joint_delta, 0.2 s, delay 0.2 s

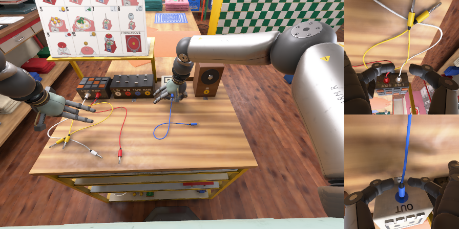R joints 104 10 -117 74 -56 14 64, 663 -14 31, 20 18 -96, -8 98 16, 22, tips 0 -22 129, 23 89 139, 0 18 131, -23 89 139. L joints 126 72 -120 120 -82 -7 46, 500 418 105, 31 13 -94, -4 99 12, 24, tips 0 22 129, 23 -101 131, 0 -20 131, -23 -102 129. Torso joints 620. Base. Camera 132 -1 542, 64 -2 -77, -2 -100 0

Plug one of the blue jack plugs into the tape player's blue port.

R500500500500500500500496t500503500i500514490m500499500r500513491 Lt500500500i500499499m500500500r500500500 B500500500
